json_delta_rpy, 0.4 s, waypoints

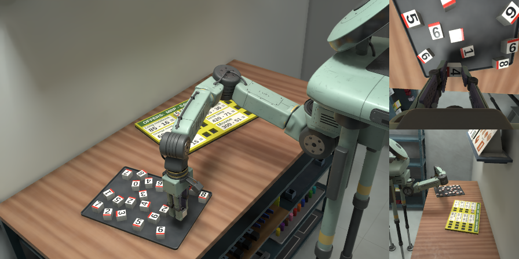R 474 397 69, 0 0 -100, 8 -100 0, 30. Base. Camera -209 1060 1025, 55 -61 -57, -75 -65 -4

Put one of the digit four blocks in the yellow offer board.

{"arm": {"position": {"x": 58.1, "y": -68.7, "z": 34.1}, "rotation": {"roll": -0.3, "pitch": -0.2, "yaw": 11.9}, "grip": 0.21}, "base": {"forward": -0.2, "left": -0.1, "turn_left": 0.0}}
